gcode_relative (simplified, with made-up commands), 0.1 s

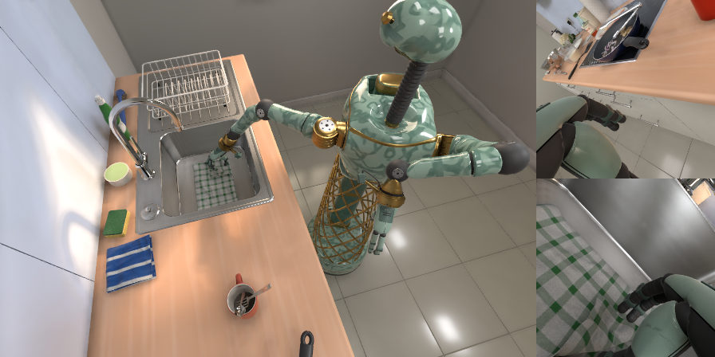R 30 -633 790, -1 0 -100, 41 -91 0, 44, tips 12 11 104, 19 68 106, 3 68 105. L 351 -19 1045, 0 0 -100, -100 0 0, 81, tips 13 10 103, 18 -89 104, 3 -89 105. Camera 691 -212 1771, -54 -16 -83, -22 98 -4

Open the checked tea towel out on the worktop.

T1 G91 G1 X-0.2 Y1.1 Z-3.9 A0.0 B0.0 C2.6 S42.5
T1 M100 (index) -0.6 -1.0 0.0
